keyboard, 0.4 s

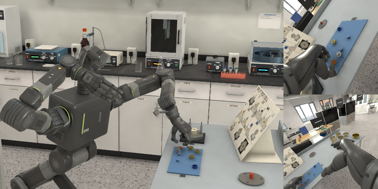R -101 446 1504, 79 58 21, 34 -13 -93, 96, tips 15 -12 123, 21 106 124, 4 106 125, -13 107 122, -28 104 102. L 199 787 1742, 0 100 0, -75 0 67, 16, tips 17 -25 106, 17 -69 108, 6 -43 74, -10 -40 66, -21 -39 59. Base. Camera 819, 0 29 96, 100 -1 0

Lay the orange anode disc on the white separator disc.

L> d1 f14 q1 x5 thumb 0 -4 0 index 0 4 1
